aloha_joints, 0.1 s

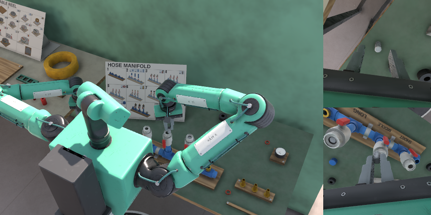R joints 137 36 -110 134 -55 73 48, 346 -111 263, 0 0 -100, -62 79 0, 13. L joints 107 90 -117 134 -97 83 -106, 365 409 61, -1 0 -100, 49 -87 -1, 46. Torso joints 545. Base. Camera -547 -645 1443, 59 37 -71, 49 -87 -5
[1.867, 1.573, -2.050, 2.341, -1.698, 1.448, -1.847, 0.42, 2.399, 0.621, -1.918, 2.337, -0.959, 1.275, 0.835, 0.11, 0.545, 0.000, 0.000, 0.000]

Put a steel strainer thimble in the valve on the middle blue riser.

[1.867, 1.573, -2.050, 2.340, -1.698, 1.447, -1.848, 0.42, 2.388, 0.601, -1.920, 2.322, -0.968, 1.268, 0.838, 0.00, 0.545, 0.000, 0.000, 0.000]
